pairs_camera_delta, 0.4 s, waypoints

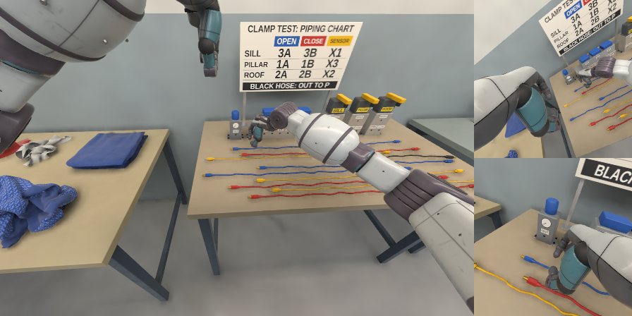R 69 -80 839, -35 73 59, -13 -66 74, 13, tips 24 35 133, 26 82 135, 9 55 93. L -58 -196 390, 0 77 64, 7 64 -76, 13, tips 24 -34 133, 26 -81 135, 8 -55 93. Base. Head -4 40. Camera 530, 0 -77 -64

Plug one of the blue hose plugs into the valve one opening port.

R: position x=-40 y=+9 z=+16 rotation rx=+0.5 ry=-0.1 rz=-0.1 grip=+1 thumb thumb_x=+0 thumb_y=-1 thumb_z=+1 index index_x=+0 index_y=+0 index_z=+0 middle middle_x=+0 middle_y=+0 middle_z=+0 | L: position x=+0 y=+0 z=+0 rotation rx=+0.1 ry=+0.0 rz=-0.1 grip=-1 thumb thumb_x=+0 thumb_y=+1 thumb_z=+0 index index_x=-1 index_y=+0 index_z=+0 middle middle_x=+0 middle_y=+1 middle_z=+0 | base forward=+0 left=+0 turn_left=+0.0
